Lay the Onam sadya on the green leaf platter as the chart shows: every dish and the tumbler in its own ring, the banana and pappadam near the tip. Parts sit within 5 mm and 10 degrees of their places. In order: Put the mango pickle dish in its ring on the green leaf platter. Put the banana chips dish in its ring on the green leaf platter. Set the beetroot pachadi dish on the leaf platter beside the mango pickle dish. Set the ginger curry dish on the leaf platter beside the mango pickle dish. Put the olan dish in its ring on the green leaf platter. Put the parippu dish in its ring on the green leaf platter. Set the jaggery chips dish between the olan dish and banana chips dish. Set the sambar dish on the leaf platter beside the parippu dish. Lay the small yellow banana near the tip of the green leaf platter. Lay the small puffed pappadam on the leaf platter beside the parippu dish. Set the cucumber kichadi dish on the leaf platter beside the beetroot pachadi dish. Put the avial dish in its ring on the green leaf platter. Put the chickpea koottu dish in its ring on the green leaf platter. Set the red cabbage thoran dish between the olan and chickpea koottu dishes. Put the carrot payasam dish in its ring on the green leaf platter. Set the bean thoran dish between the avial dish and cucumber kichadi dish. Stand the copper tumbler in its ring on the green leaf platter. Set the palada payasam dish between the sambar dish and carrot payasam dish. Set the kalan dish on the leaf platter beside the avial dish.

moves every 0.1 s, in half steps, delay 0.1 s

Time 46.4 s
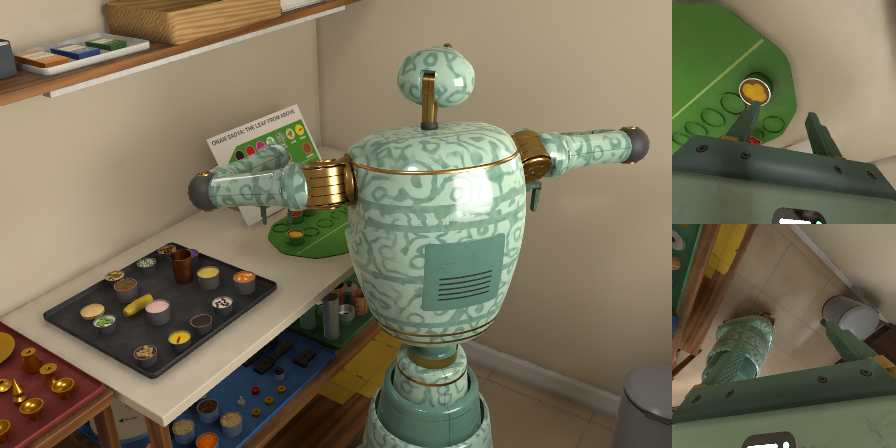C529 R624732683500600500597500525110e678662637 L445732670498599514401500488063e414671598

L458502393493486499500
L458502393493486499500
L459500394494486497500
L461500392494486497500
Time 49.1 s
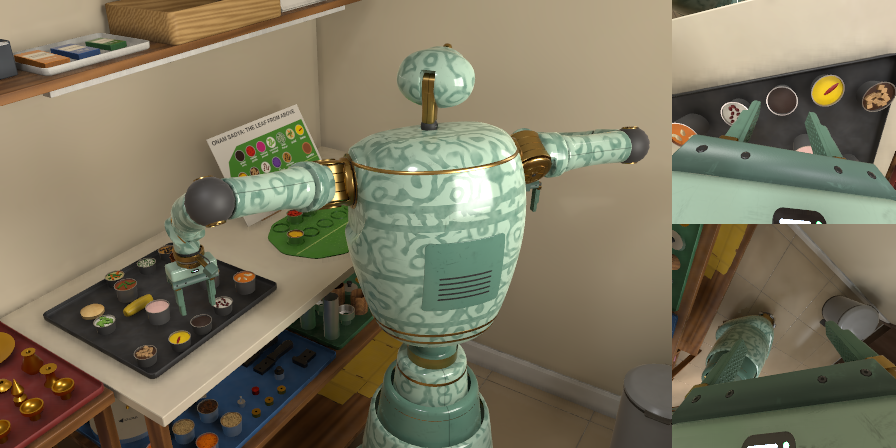C529 R624732683500600500597500525110e678662637 L408735575500600500415500447063e436638523

hold
hold
L503512500
L504528501
L501544501
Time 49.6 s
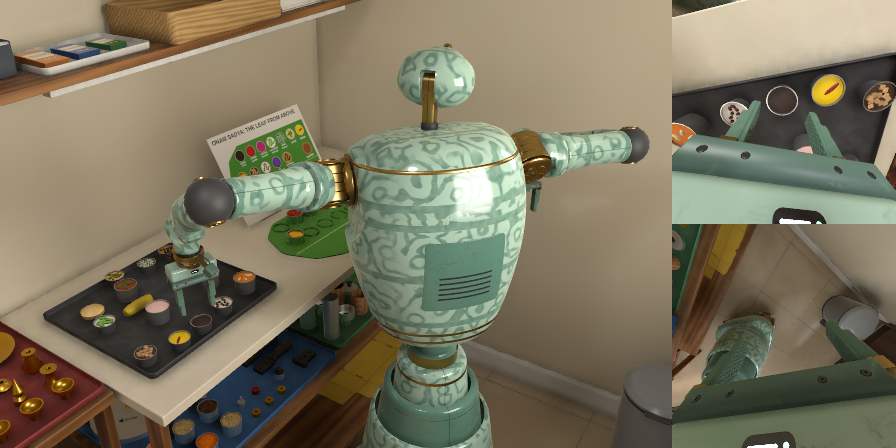C529 R624732683500600500597500525110e678662637 L409737575500600500415500447063e435639524

L503552500
L503544500e483524512
L500528500e490518505
L500516500
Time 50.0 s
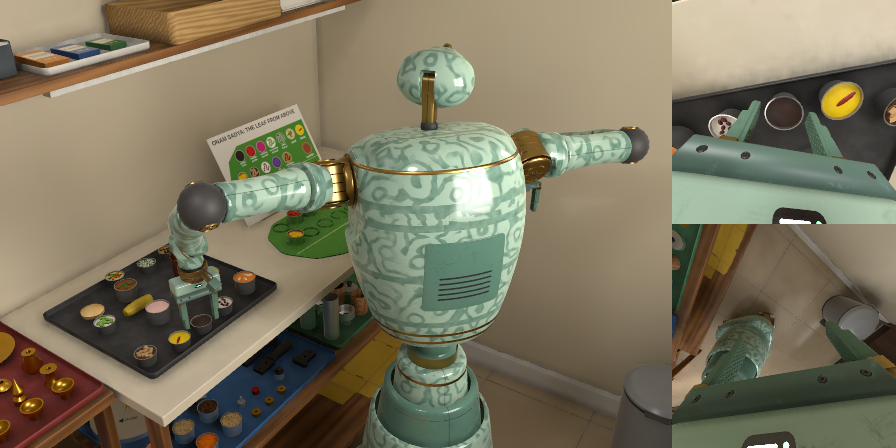C529 R624732683500600500597500525110e678662637 L409747575500600500415500447063e431644527

L500508500
hold
hold
L501498499500500500481
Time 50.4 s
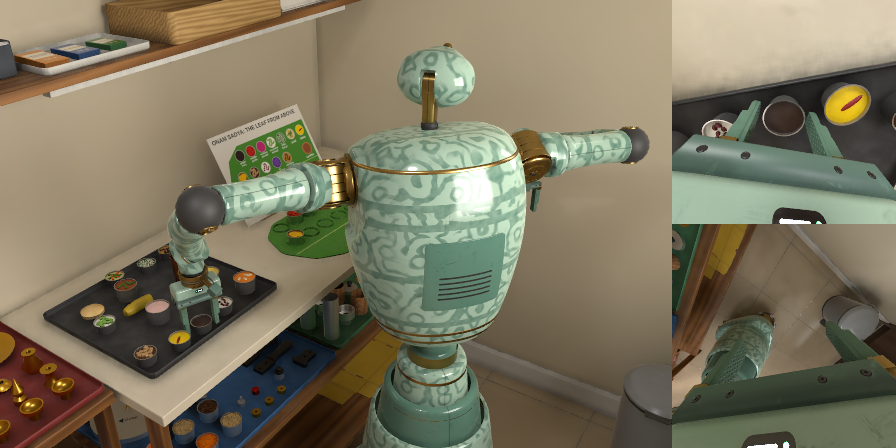C529 R624732683500600500597500525110e678662637 L409748575500600500415500447063e430644527

hold
hold
L500500500
hold
L500500500500500500493
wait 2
L500486500500500500490
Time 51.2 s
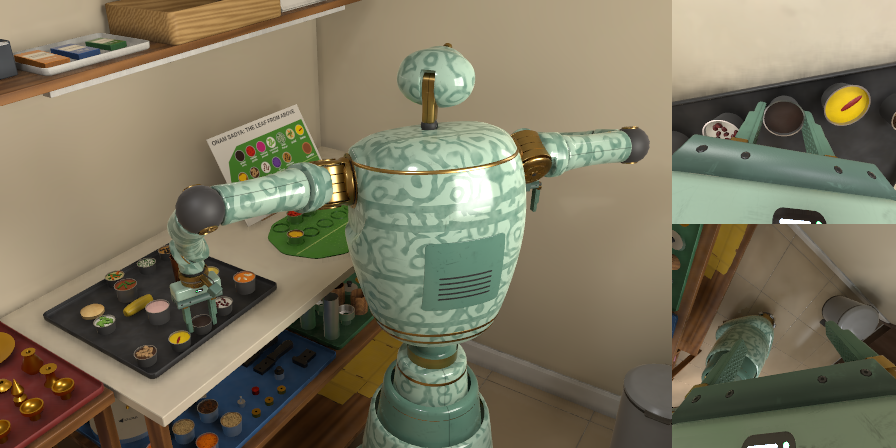C529 R624732683500600500597500525110e678662637 L409748575500600500415500447049e431644527

L500470500
L500448503
L503434508499502501500e522474485
L509436525500506500500e514480494
